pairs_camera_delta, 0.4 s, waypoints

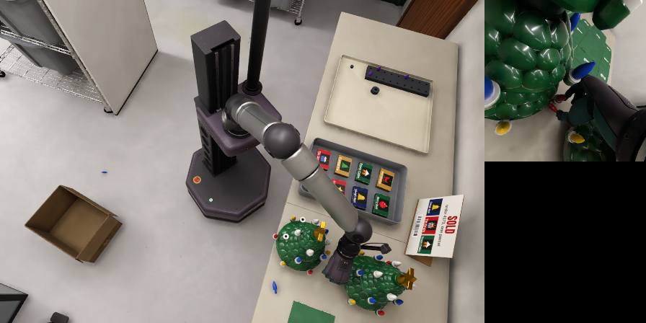R 320 377 1015, -3 34 94, -24 91 -33, 13, tips 15 27 125, 15 66 125, 7 44 74, -10 40 66, -21 40 60. Base. Camera 1953, 5 -41 -91

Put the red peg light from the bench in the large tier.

position x=+8 y=+10 z=+34 rotation rx=-2.4 ry=+5.0 rz=-2.1 grip=-1 thumb thumb_x=+0 thumb_y=+0 thumb_z=+0 index index_x=+0 index_y=+0 index_z=+0 middle middle_x=+0 middle_y=+0 middle_z=+0 little little_x=+0 little_y=+0 little_z=-1
